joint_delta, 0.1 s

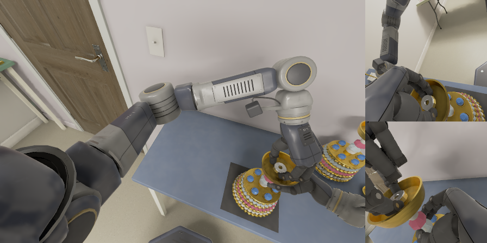R joints 94 68 -114 107 138 -43 -16, 369 -153 148, -24 88 -41, 97 26 0, 21, tips 16 28 123, 24 63 125, 7 67 125, -10 43 56, -22 42 51. L joints -6 81 -65 69 105 -92 -60, 364 -145 229, 0 0 -100, 73 69 0, 25, tips 16 -27 124, 24 -65 125, 6 -68 125, -10 -40 58, -22 -40 53. Torso joints 590. Base. Camera 105 26 627, 60 23 -76, 36 -93 0

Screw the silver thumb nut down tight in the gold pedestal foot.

R501497498500498501497485t496513496i501498500m499489496r500499500l500500500 L500501501501499501506504t500502500i500497500m500497500r500500501l500501501 B500500500
